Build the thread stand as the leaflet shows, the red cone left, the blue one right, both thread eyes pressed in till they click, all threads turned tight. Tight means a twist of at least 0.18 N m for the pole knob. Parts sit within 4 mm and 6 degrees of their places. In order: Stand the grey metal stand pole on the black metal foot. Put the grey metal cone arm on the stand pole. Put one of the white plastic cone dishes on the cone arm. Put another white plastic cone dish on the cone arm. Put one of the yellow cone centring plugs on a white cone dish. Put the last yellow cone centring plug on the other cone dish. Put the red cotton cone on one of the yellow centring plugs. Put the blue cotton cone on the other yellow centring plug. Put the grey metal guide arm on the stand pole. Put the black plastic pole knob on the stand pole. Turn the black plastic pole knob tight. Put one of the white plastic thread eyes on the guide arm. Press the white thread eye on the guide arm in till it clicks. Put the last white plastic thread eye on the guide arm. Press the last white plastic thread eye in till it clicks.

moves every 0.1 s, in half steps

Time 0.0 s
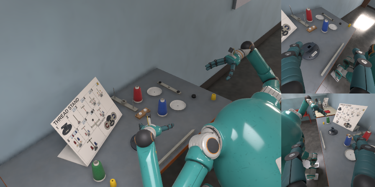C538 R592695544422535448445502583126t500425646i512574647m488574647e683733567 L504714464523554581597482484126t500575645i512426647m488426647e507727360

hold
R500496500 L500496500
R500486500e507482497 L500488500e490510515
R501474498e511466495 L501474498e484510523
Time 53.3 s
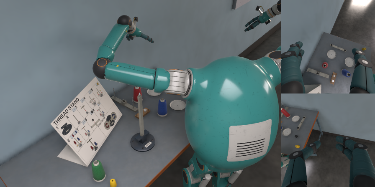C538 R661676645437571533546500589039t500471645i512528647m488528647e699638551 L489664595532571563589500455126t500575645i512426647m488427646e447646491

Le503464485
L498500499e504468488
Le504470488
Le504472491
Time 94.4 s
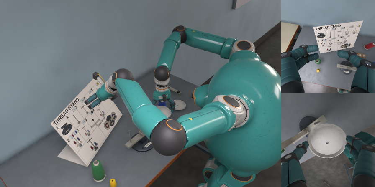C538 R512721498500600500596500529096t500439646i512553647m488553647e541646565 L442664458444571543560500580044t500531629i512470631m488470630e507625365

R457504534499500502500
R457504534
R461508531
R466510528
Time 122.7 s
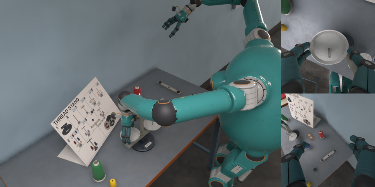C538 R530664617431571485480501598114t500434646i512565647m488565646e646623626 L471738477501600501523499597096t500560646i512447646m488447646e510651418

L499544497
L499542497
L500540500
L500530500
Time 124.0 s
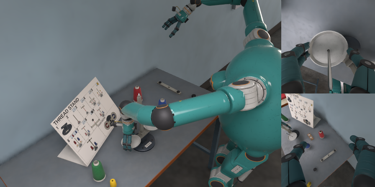C538 R530664617431571485480501598114t500434646i512565647m488565646e646623626 L471750477501600501523498597092t500559646i512450646m488450646e509659420

Lt500490500i500505500m500506500
Lt500497500i500502500m500502500
Lt500501500i500499500m500499500
Lt500502500i500498500m500498500
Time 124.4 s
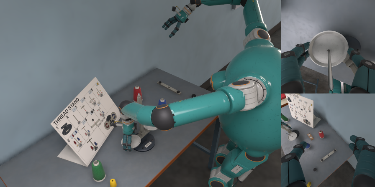C538 R530664617431571485480501598114t500434646i512565647m488565646e645623626 L471750477501600501523499597095t500561645i512449646m488449646e509659420

Lt500502500i500496500m500496500
Lt500503500i500495500m500495500
Lt500508500i500486500m500487500
Lt500507500i500488500
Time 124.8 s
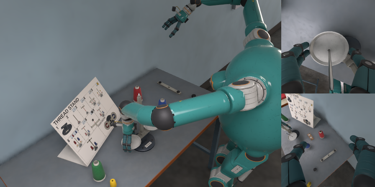C538 R530664617431571485480501598114t500434646i512565647m488565646e645623626 L471750477501600501523499597110t500567645i512440647m488440646e509659420

Lt500502500
Lt500498500m500497500
hold
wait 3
L500474500
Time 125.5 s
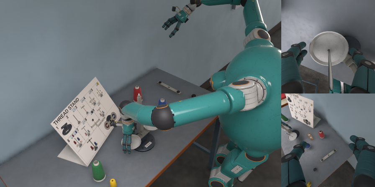C538 R530664617431571485480501598114t500434646i512565647m488565646e645623626 L471750477501600501523499597114t500566645i512435646m488435646e509659420

L500446500
L499416502
L502402501t500495500i500505500m500505500
L497398491500498500500t500487500i500513500m500513500
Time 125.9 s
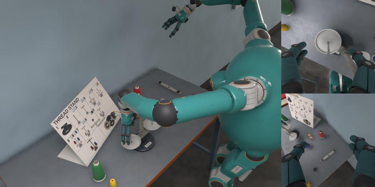C538 R530664617431571485480501598114t500434646i512565647m488565646e646623626 L471731477500600501523499597109t500564645i512437646m488437646e510651417

L492410473499492504500e517450468
L483444440502480518500i500512500m500513500e531458441
L475480410504468532500t500495500i500513500m500513500e546472420
L471502397504460539500t500496500i500513500m500513500
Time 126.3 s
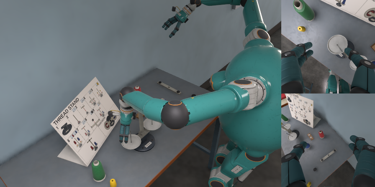C538 R530663617431571485480501598114t500434646i512565647m488565646e645624626 L466721462483599502506499600082t500553645i512453646m488454646e517642405

L471516397499460540500t500495500i500512500m500513500
L472536403494460540500t500492500i500512500m500512500
L472546410493460541500t500491500i500505500m500505500
L475560417489458541500t500490500i500505500m500505500
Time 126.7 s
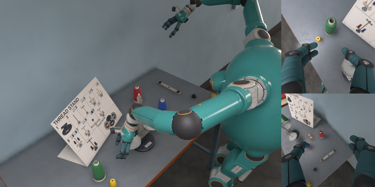C538 R530664617431571485480501598114t500434646i512565647m488565646e645623626 L459729442456589489475500597062t500544645i512464646m488465646e525643394

L480574428487458540500t500491500i500504500
L483586447484460537500t500499500i500501500m500501500
L488590465483464535500t500497500i500505500m500505500e461572546
L493576483488476524500t500495500i500501500m500501500e468560543
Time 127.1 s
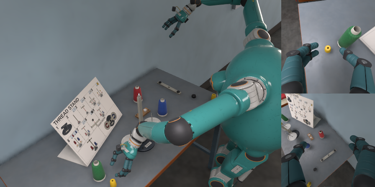C538 R530664617431571485480501598114t500434646i512565647m488565646e645623626 L456747431441573466450500586054t500539645i512468647m488468646e519655398

L497556493494490513500t500495500
L501528496t500499500
L501508498t500497500i500503500m500503500
Lt500498500i500499500m500500501
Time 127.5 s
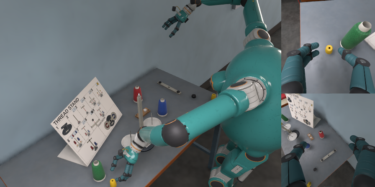C538 R530664617431571485480501598114t500434646i512565647m488565646e646623626 L456752430439571463448499585050t500535646i512468647m488468646e517660402

Li500499500m500499500
Li500499500m500499500
hold
hold
L490516498
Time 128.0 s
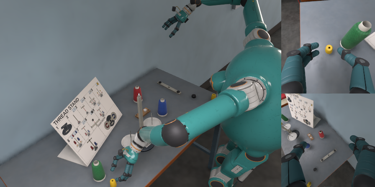C538 R530664617431571485480501598114t500434646i512565647m488565646e645623626 L455753430440571463448500585048t500533646i512468647m488468647e517660402

L478532492
L478540492
L482536495
L488532496
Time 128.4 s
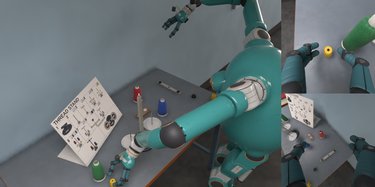C538 R530664617431571485480501598114t500434646i512565647m488565646e645623626 L451760429440571463448500585048t500533646i512468647m488468647e516666405

L494528498500500500500
L498526499
L500524500
L500514500
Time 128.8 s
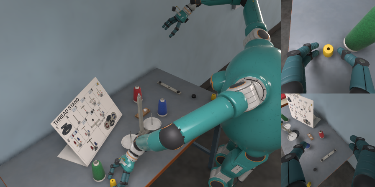C538 R530664617431571485480501598114t500434646i512565647m488565646e645623626 L450766429440571463447500585048t500533646i512468647m488468647e515670407

hold
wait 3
Lt500495500i500505500m500505500
hold
Lt500495500i500505500m500505500
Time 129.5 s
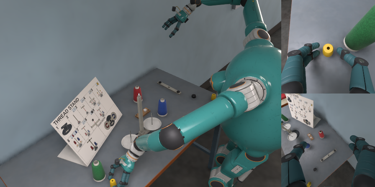C538 R530664617431571485480501598114t500434646i512565647m488565646e645623626 L451766429440571463447500585042t500530646i512471647m488471647e515670407

Lt500495500i500505500m500505500
Lt500495500i500505500m500505500
Lt500495500i500505500m500505500
Lt500495500i500505500m500505500
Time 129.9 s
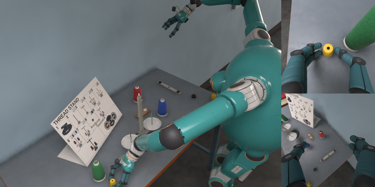C538 R530664617431571485480501598114t500434646i512565647m488565646e645623626 L451766429440571463447500585031t500525646i512476646m488477647e515670407

Lt500495500i500505500m500505500
Lt500495500i500505500m500505500
Lt500499500i500505500m500501500
Li500505500
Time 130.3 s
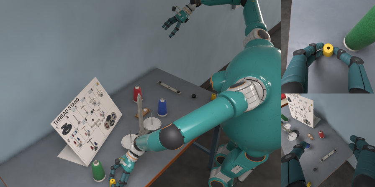C538 R530664617431571485480501598114t500434646i512565647m488565646e645623626 L451766429440571463447500585024t500521646i512482647m488479647e515670407

Lt500497499i500501500m500502499
Lt500493498i500502499m500505499
Lt500490497i500504498m500507498
Li500505498
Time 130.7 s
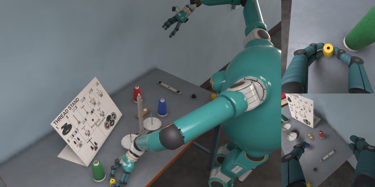C538 R530664617431571485480501598114t500434646i512565647m488565646e645623626 L451766429440571463447500585022t500520646i512482647m488480647e515670407

Lm500507498
hold
hold
L500484500
L500464500
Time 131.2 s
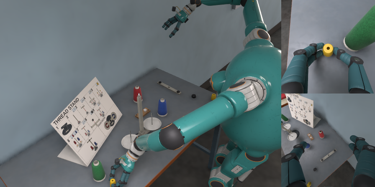C538 R530664617431571485480501598114t500434646i512565647m488565646e645623626 L451765429440571463447500585022t500520646i512482646m488480647e515669407

L500438500
L500420500498504499500e508442474
L499404502500516500500e519430462
L497396501500526500500e531426451
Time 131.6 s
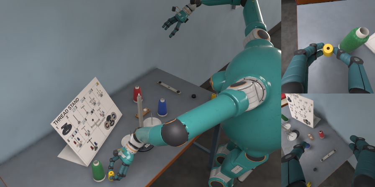C538 R530664617431571485480501598114t500434646i512565647m488565646e645624626 L451749429438571466452500588022t500520646i512482646m488480647e518658401

L492390504500534500500
L486394513498540499500
L473398525500544500500
L461412539500544500500
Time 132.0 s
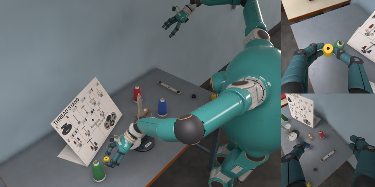C538 R530664617431571485480501598114t500434646i512565647m488565646e646624626 L447726432431571485479500598022t500520646i512482646m488480647e527644390

L450428555500544500500
L442442567500544500500
L438454576500544500500e476488532
L440464583500544500500
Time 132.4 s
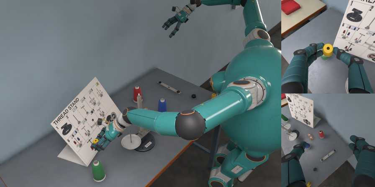C538 R530664617431571485480501598114t500434646i512565647m488565646e645624626 L435713447430571508512500599022t500520646i512482646m488480647e525641393

L455472590500544500500
L476484595498544499500
L511486593500544500500
L547492583500544500500
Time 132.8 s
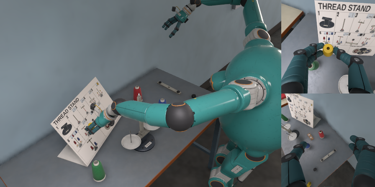C538 R530664617431571485480501598114t500434646i512565647m488565646e645623626 L430708467437571530543500590022t500520646i512482646m488480647e520640401

L578500564499546502500
L593504548499544502500
L601510536500544500500
L602516529501544498500
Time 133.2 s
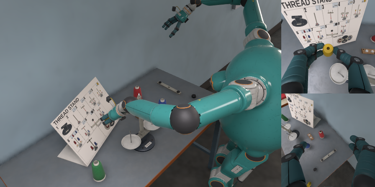C538 R530664617431571485480501598114t500434646i512565647m488565646e645623626 L450708479449571549570501571022t500520646i512482646m488480647e524639396

L596530523501540498500e520492478
L582542518500532500500e511498488
L552548512500520500500e501510496
L525546503
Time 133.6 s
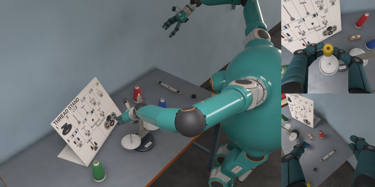C538 R530664617431571485480501598114t500434646i512565647m488565646e645623626 L467716483462571560585501553022t500520646i512482646m488480647e526639393

L509528501
hold
hold
hold
hold
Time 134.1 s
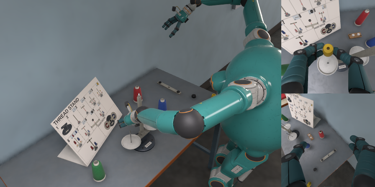C538 R530664617431571485480501598114t500434646i512565647m488565646e645623626 L468719483462571560585500553022t500520646i512482646m488480647e526641393

hold
hold
L509502487497500498500
L521506473493500495500
L523510470495500494500
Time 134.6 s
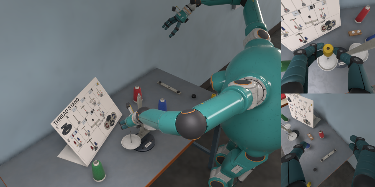C538 R530664617431571485480501598114t500434646i512565647m488565646e645623626 L471720479464573558585500553022t500520646i512482646m488480647e527640391

L518512474
L512518486498500499500
L505520496498500499500
L500516500
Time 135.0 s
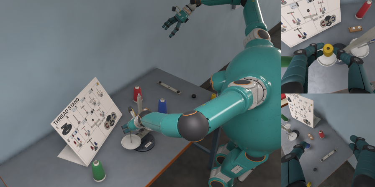C538 R530664617431571485480501598114t500434646i512565647m488565646e645623626 L473724477465574557585499553022t500520646i512482646m488480647e529640390

L498510499
L500508500
L500506500
L500506500
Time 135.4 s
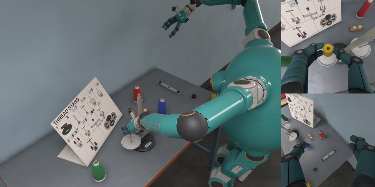C538 R530664617431571485480501598114t500434646i512565647m488565646e645623626 L473725477465574557585499553022t500520646i512482646m488480647e528641390

L499506502
L499506502
L500506500
hold
